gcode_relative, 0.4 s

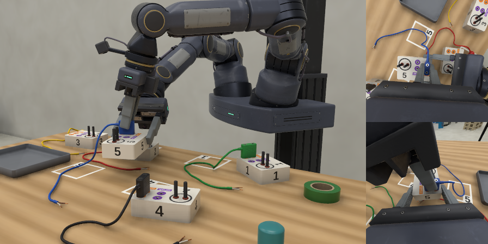R 614 413 73, 48 74 -48, 84 -54 0, 70. L 623 409 107, 22 -14 -97, -54 -84 0, 12. Camera 785 1186 263, -35 -92 -20, -94 35 0

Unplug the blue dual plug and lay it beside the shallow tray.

T1 G91 G1 X0.0 Y0.0 Z0.0 A0.0 B0.0 C0.0 S58.1
T2 G91 G1 X1.1 Y0.0 Z18.4 A0.3 B-1.4 C0.0 S0.0
